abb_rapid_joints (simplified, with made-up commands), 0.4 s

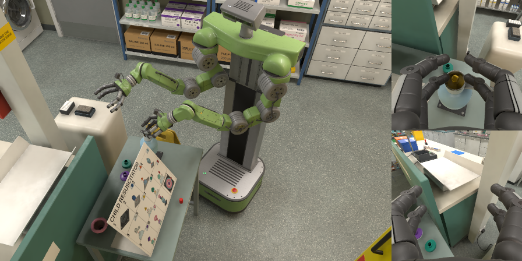R joints 34 -30 94 69 42 -73 94, 587 -446 361, 93 -24 -28, -25 -97 0, 108, tips 18 -62 146, 18 62 147, -18 62 147, -18 -62 147. L joints -40 -3 62 68 34 -82 104, 536 -243 237, 53 -67 -52, -78 -62 1, 22, tips 19 19 146, 18 -19 146, -18 -20 146, -18 21 147. Torso joints 609. Base. Camera 1248 571 1392, -55 -39 -74, -58 81 0
T_ROB_R: MoveAbsJ [34.5,-30.0,94.0,69.4,42.1,-73.3,94.1], v10, fine, tool0;
T_ROB_R: g_MoveTo 107.8;
T_ROB_R: Set_thumb [18.5,-62.1,146.4];
T_ROB_R: Set_index [18.4,61.7,146.7];
T_ROB_R: Set_middle [-18.4,62.2,146.7];
T_ROB_R: Set_ring [-18.4,-62.1,146.6];
T_ROB_L: MoveAbsJ [-40.1,-2.7,62.2,67.7,34.1,-82.0,103.9], v10, fine, tool0;
T_ROB_L: g_MoveTo 22.4;
T_ROB_L: Set_thumb [18.5,19.3,146.2];
T_ROB_L: Set_index [18.4,-19.1,146.2];
T_ROB_L: Set_middle [-18.4,-19.9,146.5];
T_ROB_L: Set_ring [-18.4,20.8,146.6];
Set_torso [609.4];
Set_base [0.0,0.0,0.0];

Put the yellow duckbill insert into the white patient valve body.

T_ROB_R: g_MoveTo 108.4;
T_ROB_R: Set_thumb [19.1,-62.4,146.3];
T_ROB_R: Set_index [18.4,61.2,146.7];
T_ROB_R: Set_middle [-18.4,62.5,146.5];
T_ROB_R: Set_ring [-18.4,-62.0,146.6];
T_ROB_L: MoveAbsJ [-39.8,-2.0,63.3,67.2,35.0,-83.8,104.6], v30, fine, tool0;
T_ROB_L: g_MoveTo 20.9;
T_ROB_L: Set_thumb [18.5,17.4,146.2];
T_ROB_L: Set_index [18.4,-17.4,146.3];
T_ROB_L: Set_middle [-18.4,-17.1,146.5];
T_ROB_L: Set_ring [-18.4,17.1,146.5];
Set_base [0.1,-0.1,0.0];
